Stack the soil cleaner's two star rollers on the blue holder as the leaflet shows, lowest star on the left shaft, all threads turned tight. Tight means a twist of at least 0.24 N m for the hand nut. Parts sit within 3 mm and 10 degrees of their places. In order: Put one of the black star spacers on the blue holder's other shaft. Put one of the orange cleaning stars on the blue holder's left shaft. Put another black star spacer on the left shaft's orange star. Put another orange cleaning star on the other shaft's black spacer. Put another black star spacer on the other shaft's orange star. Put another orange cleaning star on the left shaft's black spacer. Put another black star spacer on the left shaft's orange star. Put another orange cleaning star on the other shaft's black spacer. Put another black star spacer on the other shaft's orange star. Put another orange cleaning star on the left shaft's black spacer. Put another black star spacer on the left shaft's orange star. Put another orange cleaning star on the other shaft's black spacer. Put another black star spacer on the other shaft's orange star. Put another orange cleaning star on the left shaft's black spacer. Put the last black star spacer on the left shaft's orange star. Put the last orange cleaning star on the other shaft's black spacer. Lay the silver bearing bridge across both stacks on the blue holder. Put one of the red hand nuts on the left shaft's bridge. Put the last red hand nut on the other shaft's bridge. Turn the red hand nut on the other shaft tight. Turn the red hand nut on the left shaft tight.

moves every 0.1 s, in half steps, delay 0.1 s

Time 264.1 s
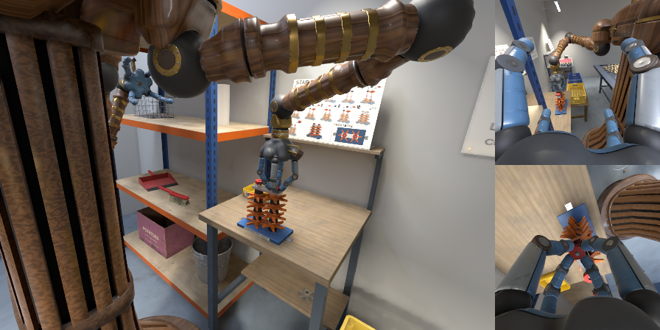C516 R529579447500600500412500547025t500477677i523500678m499522678r478499677e576472362 L398490503573496431447432449195t500610679i610500679m500390679r390500679e330580498

R499496498500596500500
R497496499500596500500
R497496499500596500500e502512499
R497496499500594500500
R497496499500594500500
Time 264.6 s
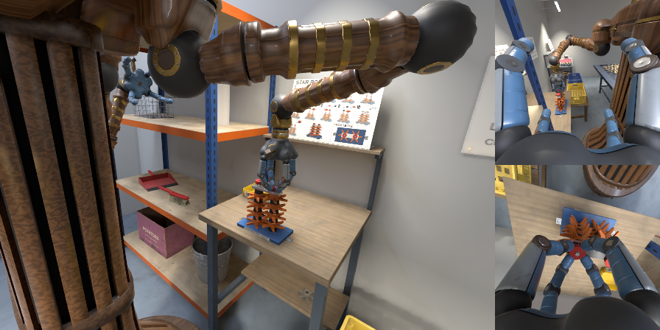C516 R529579447500600500476500597025t500477677i523500678m500523678r478499677e577475360 L398490503572496431447432449195t500610679i610500679m500390679r390500679e331580498

R497494499500596500500e502518495
R497496499500596500500
R497496499500590500500
R496494500500556500500i470505480m495471481r527497482
R496496500500520500500i469507480m492470481r526494483e500498504
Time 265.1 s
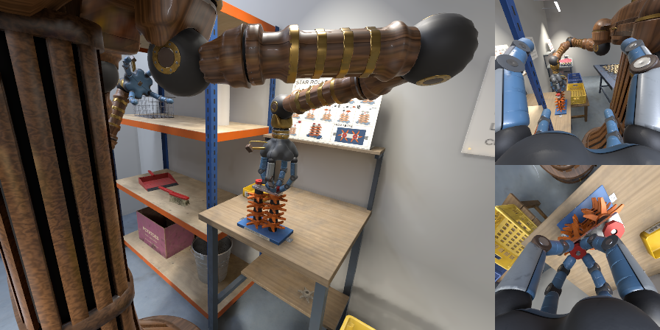C516 R529579446500600499564501577026t500477678i524495678m507523678r479505677e577482358 L398490503572496431447432449195t500610679i610500679m500390679r390500679e331580497

Ri469509480m490470481r526491483
R496494502
R496494502502508499500i469511481m488470481r526489483
R497496499502532499500
R497496499500552500500i471513481r528487482
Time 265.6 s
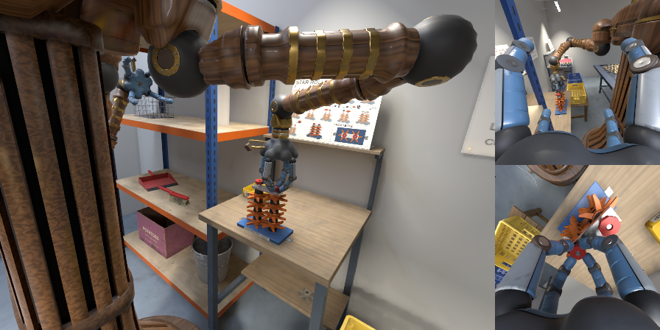C516 R528579447500600500570500572026t500477677i522494677m505523678r477506677e577482358 L398490503573496431447432449195t500610679i610500679m500390679r390500679e331580498

R499494498500538500500i472515482m488471481r530485481
R499494498500516500500i473518482m486471481r530483481
Ri473519482m485471481r530481481
Ri473520482m484470481r530480481
R499496498500506500500t501519488i473521481m483470480r530479480
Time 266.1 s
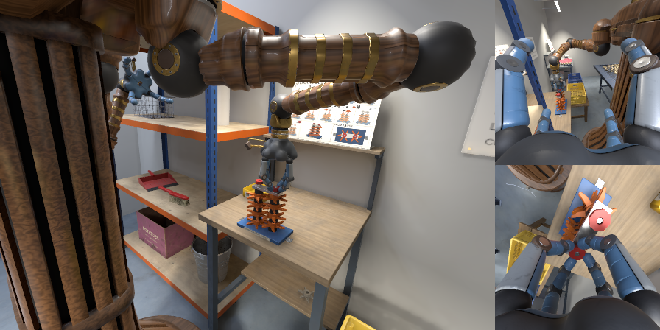C516 R528579447500600499583500556025t500478677i521493677m506523678r477507678e577483359 L398490503573496431447432449195t500610679i610500679m500390679r390500679e331580498

R499496498500522500500t501519488i473522481r530478479
R498496496500536500500t501521488i474511483m484472482r531479479e501502497
R498496496502528499500t501520488i474504484m492473483r530494481
Rt501520488i474502484m495473483r529499482
R498496496500506500500
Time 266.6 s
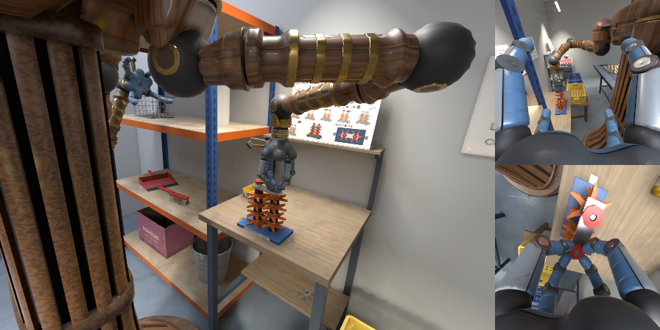C516 R529579447501600500591500541025t500477677i521506677m497522677r477493677e577483358 L398490503572496431447432449195t500610679i610500679m500390679r390500679e331580498

Ri474501483r529500482
Rt500515491i480500488m497479487r523500487
Rt500505497i493500496m498492496r508500496
Rt500499500i500501500m499500500r500499500
Rt500499500i500501500m499501500r499499500
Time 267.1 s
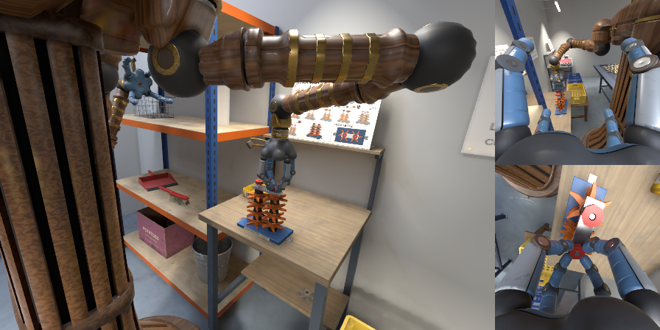C516 R529578447501600500591500540026t500476678i523505677m498523678r477494678e577483358 L398490503572496431447432449195t500610679i610500679m500390679r390500679e331580498

Rt500498500i501501500m499501500r498499500
Ri501501499m499501499r498499499
Rt500495500i505499499m499505499r495501499
Ri507497501m501507500r495504501
Rt500496501i506495501m502506501r496505501
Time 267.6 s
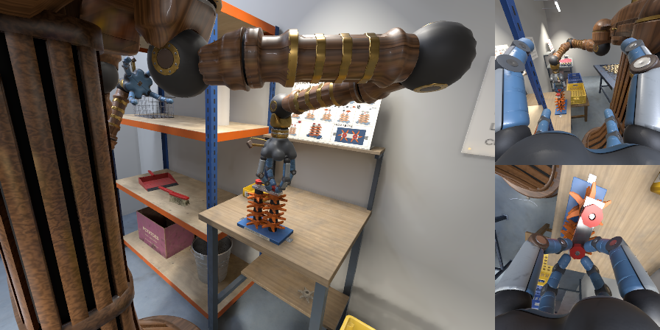C516 R528578447500600500592500539035t500472678i527505677m497527677r472494677e577483358 L398490503572496431447432449195t500610679i610500679m500390679r390500679e331580498

Rr497504501
Ri502498501r498503501
Ri501499501
R499494498t500499500
R499472498
R497454499500490500500
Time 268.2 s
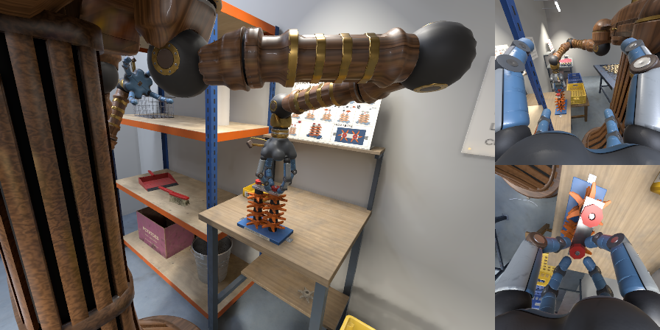C516 R528577447500600499592500539043t500469679i532500679m499531678r468499679e577482358 L398490503572496431447432449195t500610679i610500679m500390679r390500679e331580498

R493464504500454500500
R488484508500418500500e501480520
R485494510500402500500e502482526
R485496510500402500500e503488523
R487496509500402500500e501490524
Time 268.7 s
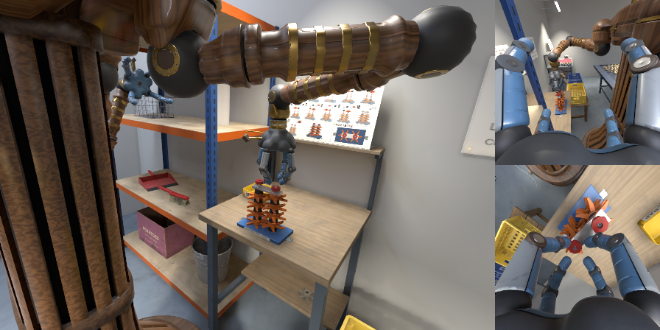C516 R526571449501600500552500586043t500468679i532500679m499531678r468500679e577476362 L398490503572496431447432449195t500610679i610500679m500390679r390500679e331580498

R486496507500402500500e502492521
R486496507500402500500e500492522
R485496510500402500500e500492527
R485496510500404500500e502492521
R487496509500404500500e503492519
